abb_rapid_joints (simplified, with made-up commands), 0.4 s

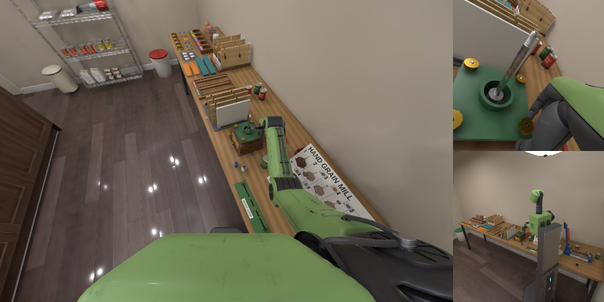R joints 30 3 67 -60 5, 654 -190 133, 0 0 -100, 100 -10 0, 21, tips 15 23 124, 15 73 125, 6 43 74, -10 40 66. Torso joints 922. Base. Head 0 58. Camera 119 0 803, 53 0 -85, 0 -100 0
MoveAbsJ [29.7,3.2,66.8,-59.7,5.0], v10, fine, tool0;
g_MoveTo 20.6;
Set_thumb [14.8,22.6,123.9];
Set_index [14.7,73.1,125.5];
Set_middle [6.3,43.4,74.4];
Set_ring [-9.9,40.2,65.7];
Set_torso [922.2];
Set_base [0.0,0.0,0.0];
Set_head [0.0,57.9];

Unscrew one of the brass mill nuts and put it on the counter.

MoveAbsJ [30.7,3.1,65.2,-59.0,4.9], v20, fine, tool0;
g_MoveTo 20.2;
Set_thumb [14.8,22.5,123.9];
Set_index [15.2,71.3,125.6];
Set_middle [6.2,43.6,73.8];
Set_ring [-9.9,40.1,65.0];
Set_base [-0.1,0.0,0.0];
